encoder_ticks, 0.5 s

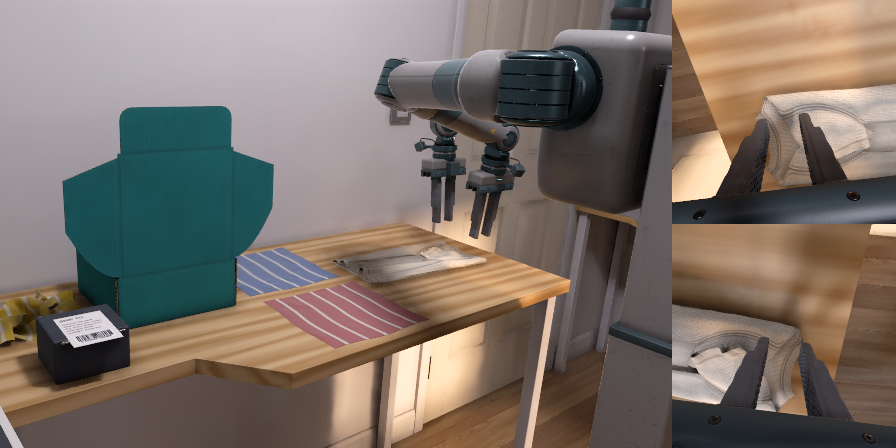R joints 86 39 -106 94 -90 74 60, 602 -237 86, -10 1 -99, -9 -100 0, 36. L joints 88 -14 -111 90 -99 71 -77, 455 -213 86, 10 -1 -99, 9 100 0, 35. Torso joints 806. Base. Camera -497 1156 547, 71 -65 -27, -66 -75 6
3026,2492,837,3121,1029,2893,2734,36,3045,1886,789,3076,923,2856,1167,35,806,0,0,2048

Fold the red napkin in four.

2974,2513,837,3127,992,2822,2741,32,3002,1846,750,3002,922,2859,1122,32,806,0,0,2048
